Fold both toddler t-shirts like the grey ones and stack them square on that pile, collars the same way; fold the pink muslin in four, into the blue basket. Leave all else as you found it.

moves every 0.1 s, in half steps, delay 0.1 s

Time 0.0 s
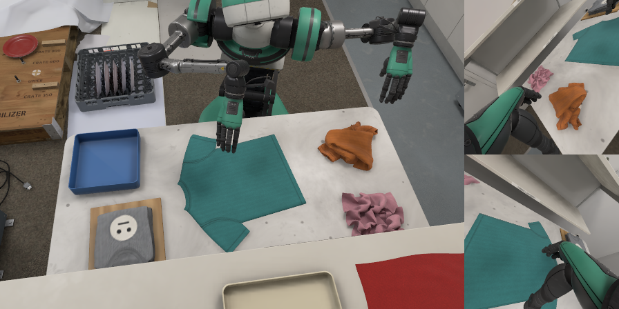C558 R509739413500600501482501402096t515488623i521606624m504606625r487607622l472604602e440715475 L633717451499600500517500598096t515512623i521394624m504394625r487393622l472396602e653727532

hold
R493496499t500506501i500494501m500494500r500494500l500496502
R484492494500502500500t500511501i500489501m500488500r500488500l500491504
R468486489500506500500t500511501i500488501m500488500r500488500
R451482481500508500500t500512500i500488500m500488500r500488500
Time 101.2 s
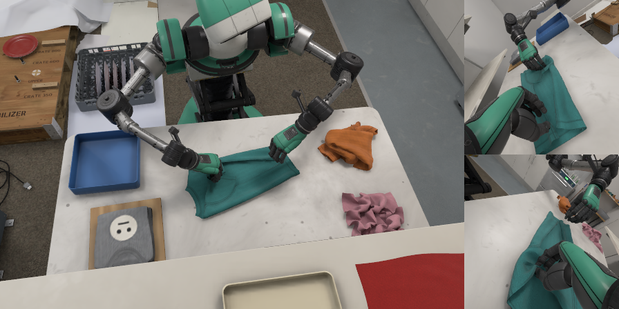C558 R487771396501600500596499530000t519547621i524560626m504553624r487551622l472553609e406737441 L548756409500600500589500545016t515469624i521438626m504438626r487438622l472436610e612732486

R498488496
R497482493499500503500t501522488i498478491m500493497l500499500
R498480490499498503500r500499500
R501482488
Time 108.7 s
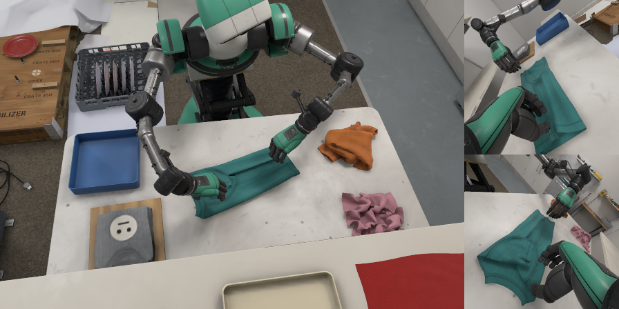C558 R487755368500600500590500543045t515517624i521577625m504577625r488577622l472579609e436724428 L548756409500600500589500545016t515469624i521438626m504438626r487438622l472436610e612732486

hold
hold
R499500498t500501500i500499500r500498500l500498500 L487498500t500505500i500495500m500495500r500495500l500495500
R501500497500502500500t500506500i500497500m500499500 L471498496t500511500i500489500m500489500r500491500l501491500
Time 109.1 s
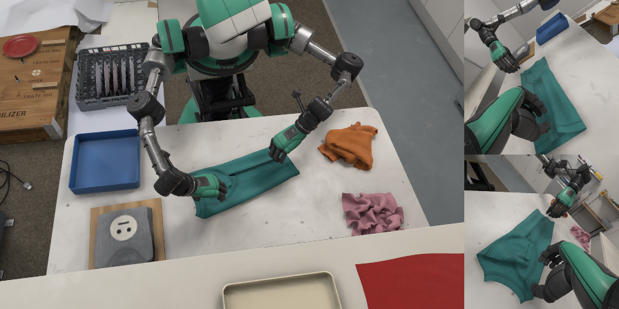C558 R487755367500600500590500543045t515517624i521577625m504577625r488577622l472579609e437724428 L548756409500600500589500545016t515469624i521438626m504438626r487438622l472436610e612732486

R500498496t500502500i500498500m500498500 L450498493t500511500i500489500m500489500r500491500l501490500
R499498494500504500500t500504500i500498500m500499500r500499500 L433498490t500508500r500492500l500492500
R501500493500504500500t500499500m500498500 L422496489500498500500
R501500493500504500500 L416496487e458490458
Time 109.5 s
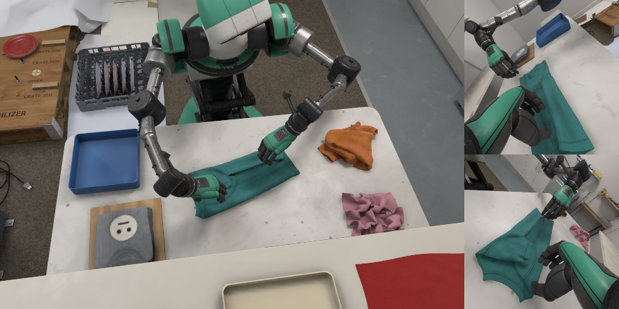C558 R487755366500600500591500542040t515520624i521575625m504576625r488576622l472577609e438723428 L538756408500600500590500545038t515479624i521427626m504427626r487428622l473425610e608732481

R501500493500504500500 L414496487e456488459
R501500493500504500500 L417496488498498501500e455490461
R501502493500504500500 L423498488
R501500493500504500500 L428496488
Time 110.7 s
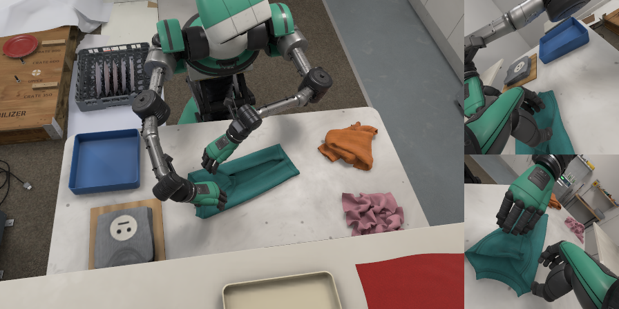C558 R487757361500600500595500533040t515520624i521574625m504574625r488575622l472577609e442722428 L493755399500600501588500547040t515481624i521426626m504426626r487425622l472423610e578727460

R501506497500504500500 L460500490498498501500
R501506497500504500500 L464500490
R500506496500504500500 L468500493
R501508497500504500500 L472502491
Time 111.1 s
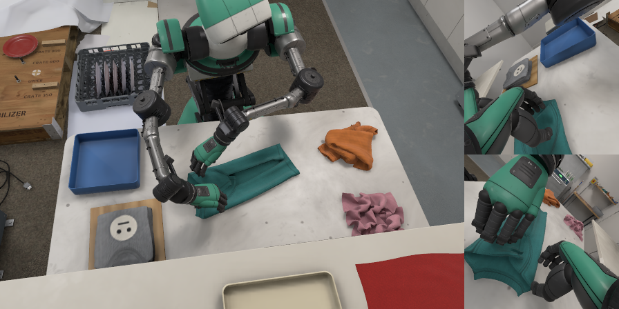C558 R487758361500600500595500530040t515520624i521574625m504574625r488575622l472577609e442722428 L484755396500600500587500549040t515481624i521426626m504426626r487425622l472423610e569726457

R499514498 L476514491
R499520498 L479526492
R499524498 L483534492
R499522498 L488534493e491502500
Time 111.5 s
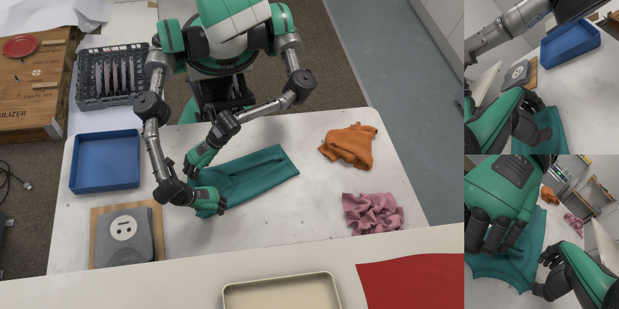C558 R487761360500600500596500528040t515520624i521574625m504574625r488575622l472577609e442724428 L478758394500600500587500549040t515481624i521426626m504426626r487425622l472423610e564727456

R499518498 L492526497e497492499
R500510500 L495514498e500492500
R501504502 L497508499
hold
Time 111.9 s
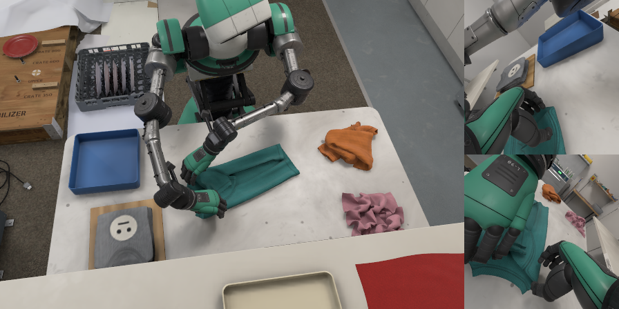C558 R487766359500600500596500528040t515520624i521574625m504574625r488575622l472577609e442726428 L476764393500600500587500549040t515481624i521426626m504426626r487425622l472423610e562727456

hold
hold
hold
R500502500 L501500502
R500510500 L498508501
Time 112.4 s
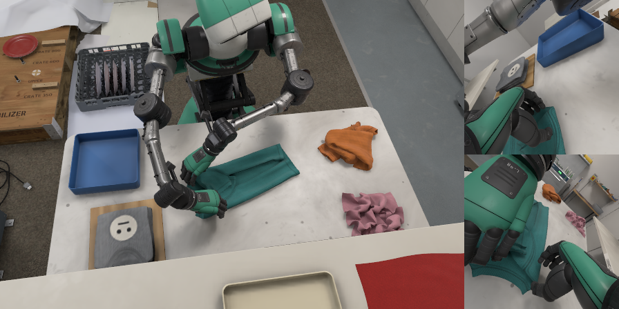C558 R487766360500600500596500528040t515520624i521574625m504574625r488575622l472577609e442726428 L476765393500600500587500549040t515481624i521426626m504426626r487425622l472423610e562727456

R498518501 L494518501
R498522501 L492524502
R497522499 L494522501
R500516500 L496512502
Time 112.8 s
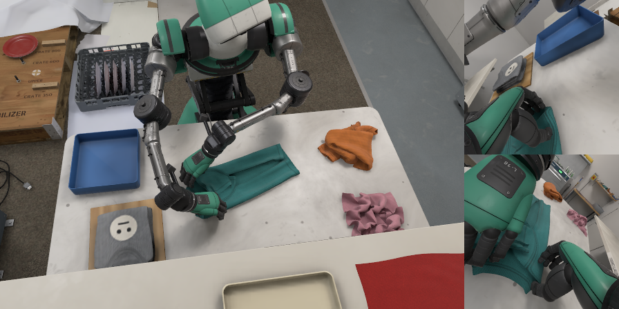C558 R487770360500600500596500528040t515520624i521574625m504574625r488575622l472577609e442728428 L475769393500600500587500549040t515481624i521426626m504426626r487425622l472423610e562728456

R500508500 L498504501
R500506500 L500504500
R500506500i500501500
R500506500 L500504500
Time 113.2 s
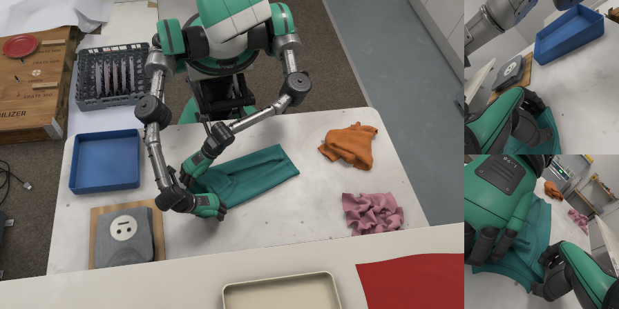C558 R487772359500600500596500528039t515520624i521574625m504574625r488575622l472577609e442729428 L474770393500600500587500549040t515481624i521426626m504426626r487425622l472423610e561729456

L500506500
R498506501 Lt501499500
hold
R499508498m500501501
Ri500502501 L500504500
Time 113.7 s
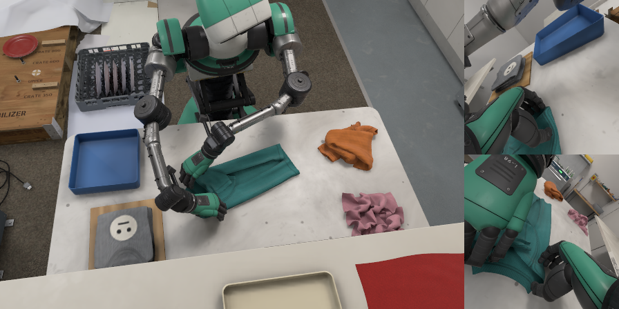C558 R487772360500600500596500528039t515520624i521574625m504574625r488575622l472577609e441729428 L474770393500600500587500549040t515481624i521426626m504426626r487425622l472423610e561729456

hold
hold
Rt500502500i500499500m500498500r500498500l500498500 Lt501497500i500502500m500502500r500502500l500501500
R500506500t500505500i500497500r500493500l500493500 Lt501495499i500503499m500502499r500507500l500507500
Rt500509499i500495499m500497499 Lt501491499i500506499m500503499
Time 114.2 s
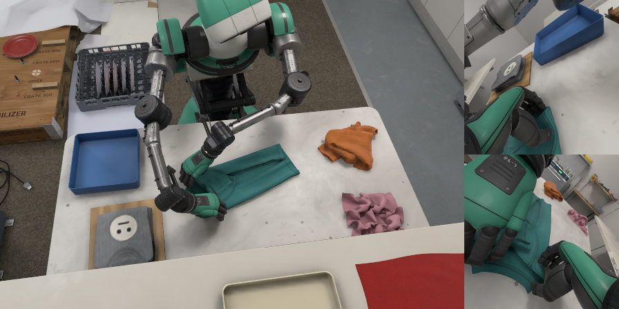C558 R487772360500600500596500528039t515520624i521573625m504574625r488575622l472577609e442729428 L474770393500600500587500549039t514481624i521426626m504426626r487426622l472424610e561729456

Rt501511498i500494499m500497499r500494500l500494500 L500506500t501490499m500503499r500505500
Rt501510498i500494499m500496499r500496500l500496500 L500504500t501491499i500504500
Rt500506499 Lt501488497i500506499m500504499r500502500l500502499
R500506500t500505499i500495499m500497500r500497500l500497500 L502504499t501488497i500507498m500505499r500503500l500503499
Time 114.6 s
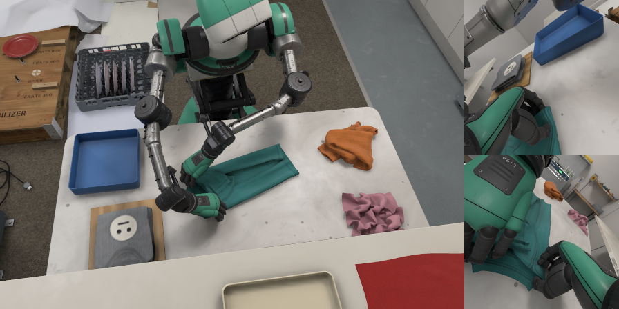C558 R488772360500600500596500528024t516531623i521568625m504570624r488567622l472569609e442729428 L475770393500600500587500549027t515473623i521432625m504429625r487432622l472430610e561729456

Rt500505499i500495499m500497500r500497500l500497500 L503504501i500506499r500504500l500504500
Rt500503499i500496500 Lt500496500m500503500
R498506501t500500501r500498500l501498500 L500504500t500501501i500501501r500503500l500503500
Rt499497501i500499501r500498500l501498500 Lt500503502i500500501m500501501r500503500l500503500
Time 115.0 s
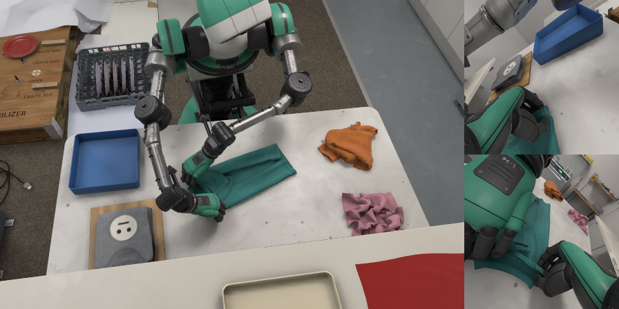C558 R488772360500600500596500528014t516536622i521564624m504566624r488564622l472566609e442729428 L475770393500600500587500549012t515463621i521438624m504434624r487436622l472434609e562730456

R497508499t499496502i500500501m500500501r500498500l500498500 Lt500504502l500503500
Rr500498500l500498500 Lt500504501i500499500r500502500
Rt500497501i500501501r499500500l499500500 L502506499t500505501r500499500l500499500
R499508498t500497501m500499501r500503500l500503500 Lt500505501i500499500m500501500r500498500l500497500
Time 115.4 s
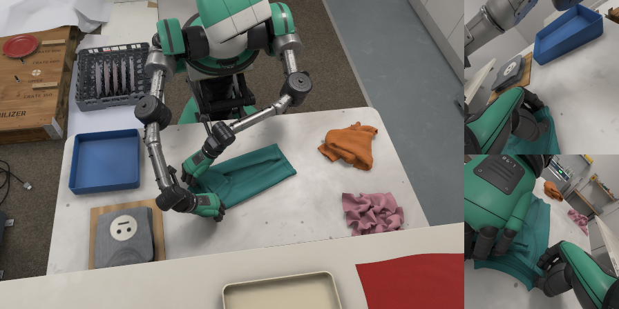C558 R488772360500600500596500528018t515532624i521563625m504565625r488561622l472563609e442729428 L475770393500600500587500549014t515465622i521438625m504435625r487439622l472438609e562730456

R500508500 L502506499t500505502i500498501r500496500l500496500
R500508500i500502501 Lt500502501i500499500m499500500r500501500l500501500
Rm500499500 Lt501497500i500502500m500501500r500503500
Rt500501500i500500501m500498500r500499500l500498500 Lt501494499i500505499m500502500l500504500
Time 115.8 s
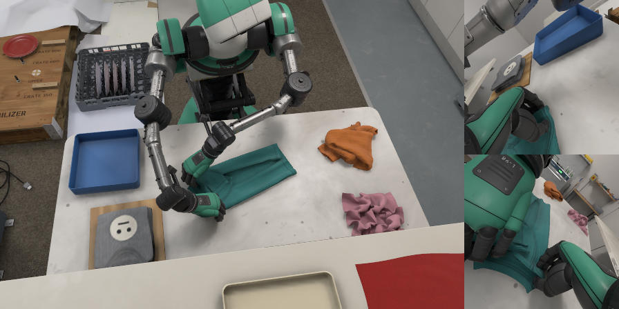C558 R488772360500600500596500528019t515529624i521562625m504564625r488564622l472566609e442729428 L475770393500600500587500549015t515466623i521437625m504435625r487437622l472435609e562730456

Rt500505499i500499500r500494500l500494500 L502506499t501488497i500507498m500504499
R500506500t501510498i500497499m500498499 L502506499t501488496i500507498m500504499r500501500
Rt501510498i500497499m500498499r500495500l500495500 L502506499t501491497r500502500l501502500
Rt500508498i500497499m500498499 Lt501493498i500505499m500503499
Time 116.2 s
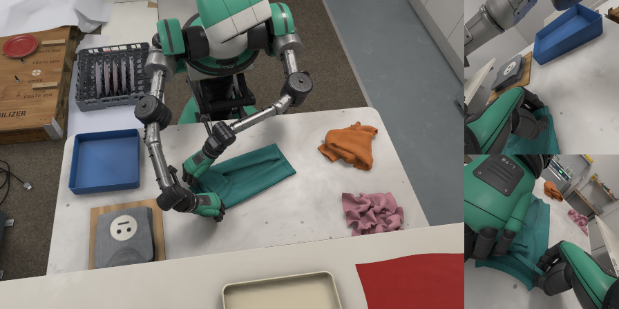C558 R488772360500600500596500528011t516535623i521560625m504562625r488559622l472561609e442729428 L475770394500600500587500549004t515459621i521441624m504438624r487440622l472438609e562730456

R497506499t501510496i500494498m500497499r500498500 Lt502491497i500506498m500504499
R499508498t501512496i500493498m500496499l500499500 Lt502487495i500508498m500505499r500501500l500501500
R500506500t502516494i500490497m500495499 L503504501t503483492i499511496m500506498r500502500l500501500
R500506500t502519491i499489496m500495498 L503506501t503481491i499512496m500506498
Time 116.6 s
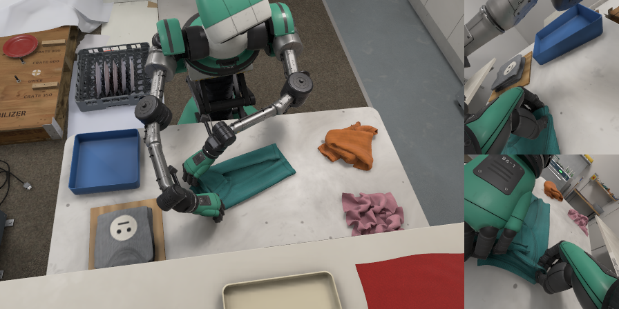C558 R488772360500600500596500528003t516541622i521558624m504560624r488557622l472559609e442729428 L475770394500600500587500549002t515458621i521442624m504439624r487442622l473440609e562730456

R500508500t502522489i499487495m500493497r500499500l500499500 Lt503479490i499513495m501507498l500502500
Ri499486495r500498500l500498500 Li500514495r500501500
Rt503522489m501493498 Lt504478489m501507497r500502500
R502508499i499485495 L503506501i499515494m500508497l500501500
Rt503523488i499485494r500499500l501499500 Lt503478489l500501500
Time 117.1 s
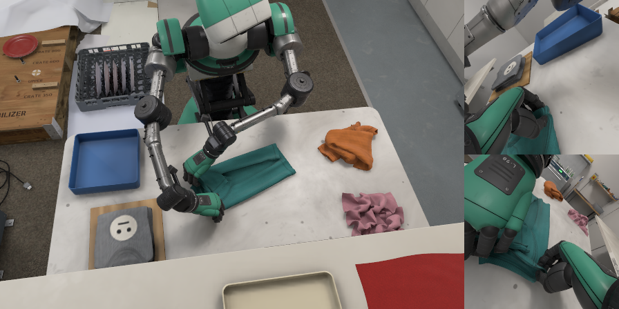C558 R488772360500600500596500528001t516542622i521558624m504559624r488555622l472557609e442729428 L476770394500600500587500549001t516457621i522442624m505441624r487444622l473442609e563730456

Rt503524488i499485494m500492497r500499500l501499500 Li499516494
R500506500r500498500 Lt504477489r500501500l500501500
Ri499484494l500499500
Rt503525488l500499500 Li498516494r500502499l500501500
Rm501492497 L500506500m500508497l500501500
Rl500499500 Lt503477488i498517493
Rt503526487i499483493r500499500l500499500 Lm501509497l500501500
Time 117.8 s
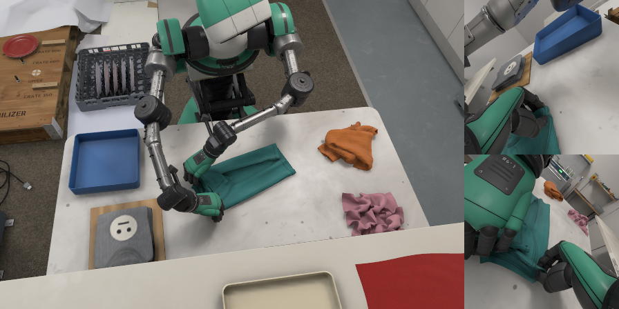C558 R488772360500600500596500528000t516542622i521557625m504558625r488553622l473555609e442729428 L476770394500600500587501549000t515457622i521442625m504441625r487446622l472444609e563730456

Lt504476488
Lr500501500
Rm500492496 Lr500502500
R499502498 L502502499i499518493
R500496500 L502496499
R503484501 L503484501
R505470502 L504472503t503475488m500509496l500501500
